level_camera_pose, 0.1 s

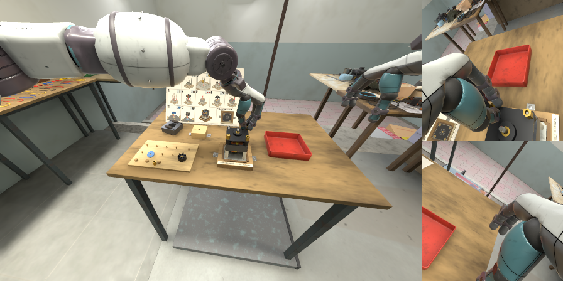R 488 199 426, 0 100 -1, 13 1 99, 90, tips 22 3 153, 34 113 155, 9 113 154. L 131 276 450, 0 100 1, -88 0 -47, 0, tips 22 -48 152, 34 -67 155, 9 -68 154. Base. Head 4 38. Camera 418, 0 61 79, 100 0 0
R622550357500600499513501599090t500500500i500500500m500500500 L533569363500600501412500453000t500500500i500500500m500500500 B500500500 E500500

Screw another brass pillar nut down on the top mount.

L532569363501600500402501483000t500495498i499506498m500503498
